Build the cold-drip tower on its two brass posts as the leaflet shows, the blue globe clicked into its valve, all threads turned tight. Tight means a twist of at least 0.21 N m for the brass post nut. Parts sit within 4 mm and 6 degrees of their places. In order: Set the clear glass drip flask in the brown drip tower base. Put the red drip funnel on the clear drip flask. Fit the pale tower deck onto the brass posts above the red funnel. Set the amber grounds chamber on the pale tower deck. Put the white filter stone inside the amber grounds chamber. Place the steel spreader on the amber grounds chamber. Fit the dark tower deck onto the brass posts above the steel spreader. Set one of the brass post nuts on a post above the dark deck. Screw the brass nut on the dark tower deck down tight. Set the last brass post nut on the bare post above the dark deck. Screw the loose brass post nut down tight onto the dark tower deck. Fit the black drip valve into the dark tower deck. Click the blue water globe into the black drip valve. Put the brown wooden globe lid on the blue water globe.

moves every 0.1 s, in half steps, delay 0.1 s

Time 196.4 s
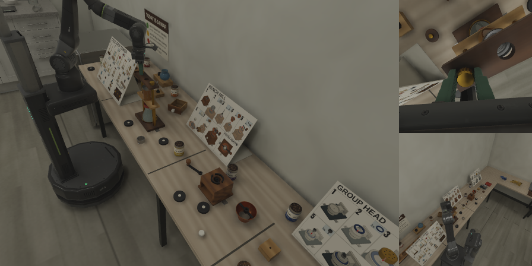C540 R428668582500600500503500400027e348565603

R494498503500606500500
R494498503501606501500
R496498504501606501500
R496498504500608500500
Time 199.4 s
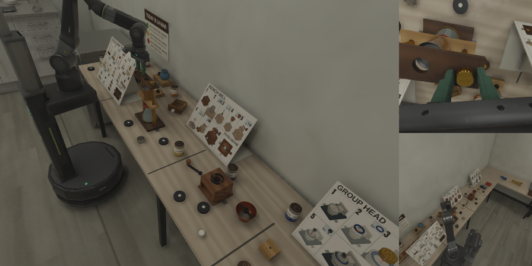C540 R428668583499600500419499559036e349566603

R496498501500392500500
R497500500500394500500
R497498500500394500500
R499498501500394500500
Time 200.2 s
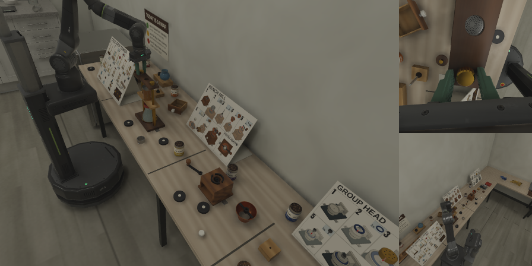C540 R428668583500600500441500419036e348565603

R499498501500394500500
R496500501500394500500
R496498501500394500500
R499498501500392500500
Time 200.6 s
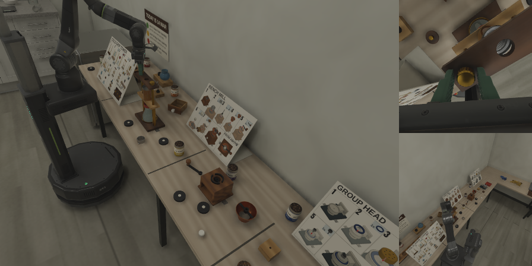C540 R428668583500600500506500400036e349565603

R499498501500392500500
R499500501500394500500
R496498501501394499500
R496498501501394499500
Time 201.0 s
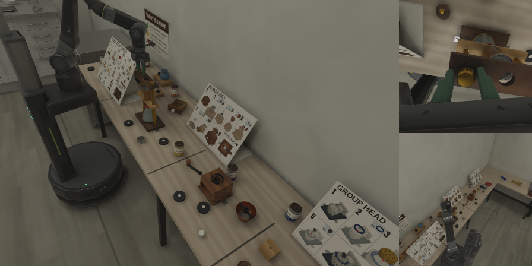C540 R428668583500600500581500442036e349565603

R497498500500394500500
R499498501499392499500
R499498501500392500500
R496498501500394500500
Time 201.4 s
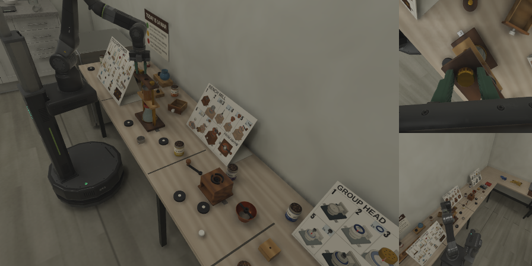C540 R428668583500600500599500517036e349565603

R499500501501394499500
R497500503501394499500
R497498500500394500500
R497498500500416500500
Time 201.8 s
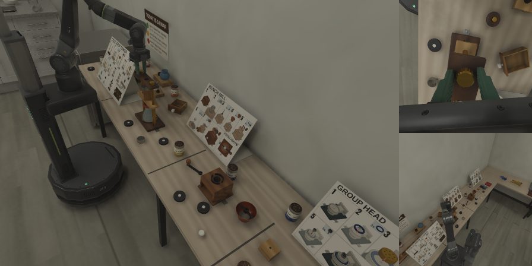C540 R428668583500600501566500575036e349565603

R499498501500458500500
hold
hold
R496498501500500500464
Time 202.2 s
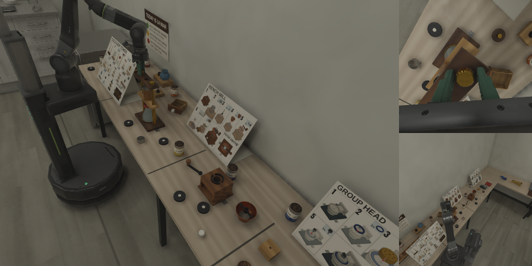C540 R428668583499600500523500597036e349566603

hold
hold
hold
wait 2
R499500501499524499500
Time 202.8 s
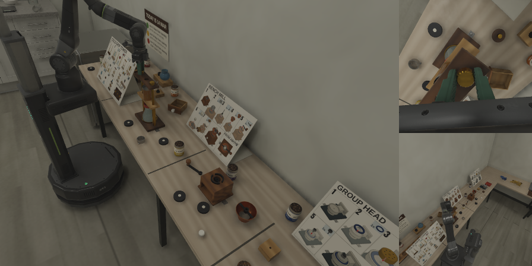C540 R428668583499600500523500597027e349566603

R499500501499566499500
R499500501500596500500
R499500501500606500500
R499500501500606500500
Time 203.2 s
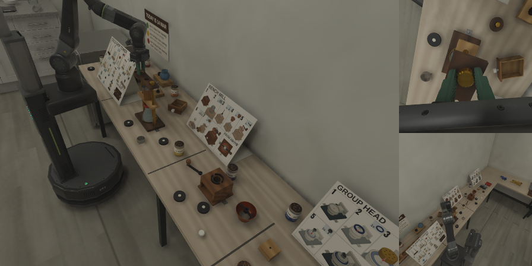C540 R428668583499600500560500580027e349565603

R499500501500606500500
R499500501500606500500
R497500503500606500500
R496500501500608500500
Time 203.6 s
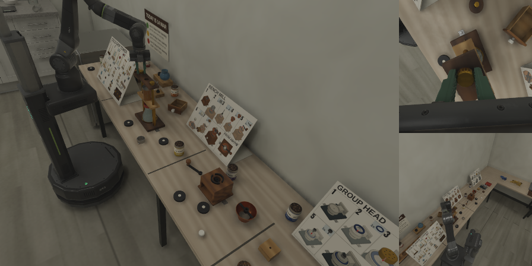C540 R428668583500600501599500514027e349565603

R496500501499608501500
R496500501499606501500
R496500501500606500500
R496500501500606500500
